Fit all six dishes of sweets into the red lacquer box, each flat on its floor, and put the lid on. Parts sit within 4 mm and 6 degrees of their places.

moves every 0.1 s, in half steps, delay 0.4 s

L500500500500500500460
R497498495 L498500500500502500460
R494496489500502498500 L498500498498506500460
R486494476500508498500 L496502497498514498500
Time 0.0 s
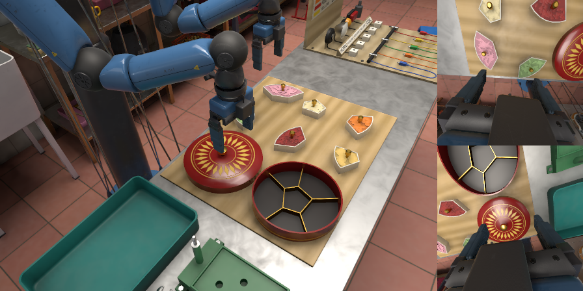C545 R497637395500600500431500428094e420592411 L527637483501600500431500428094e453604497

R476492460499512496500 L493504495496522497500
R465488448497514493500 L489506492496528497460
R460482441497516493500 L487508492495534495468
R457478439497516491500 L487508492495536495500
R455476440496516489500 L487508492494536497500
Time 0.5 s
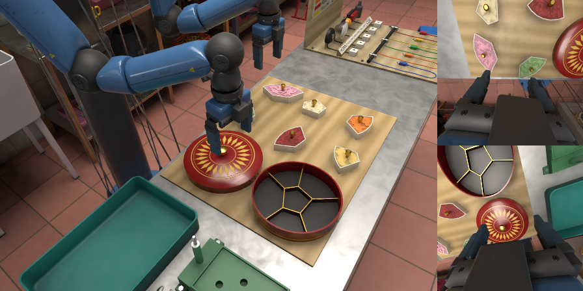C545 R495636391501600500428501431094e419593410 L527638482501600499426500433071e452604497

R454474442496518489500 L487508492494538497500
R454472444496518489500 L487510494492536497500
R451472448494516489500 L487510492492536499500
R449472450494516489500 L487510492494536499500
R449472452493518491500 L485510492494536499500
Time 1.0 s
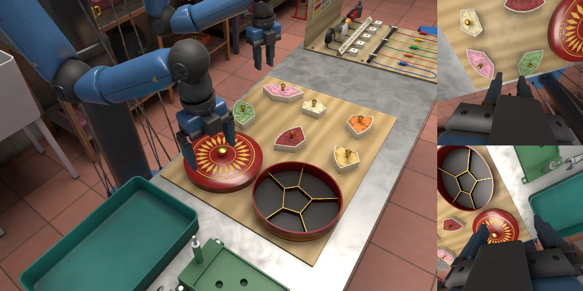C545 R484631375510599496419506442094e409597407 L523640480503600493408500461032e447604498

R446474453493518491500 L485510492492536499500
R446476455493518491500 L485510492492536501500
R444478459493518493500 L485510492494536501500
R443482463495518495500 L485512494494536501500
R443486465497518495500 L485512494494538501500
